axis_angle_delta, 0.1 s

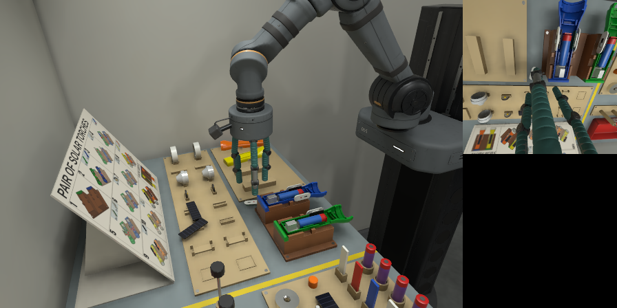R 537 32 889, -1 0 -100, -71 70 0, 62. Base. Camera 768 640 1324, -25 -84 -48, -95 31 -6

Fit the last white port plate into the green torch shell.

position: 0.2 0.0 -2.7; rotation: 0.04 -0.40 -0.92 1.3
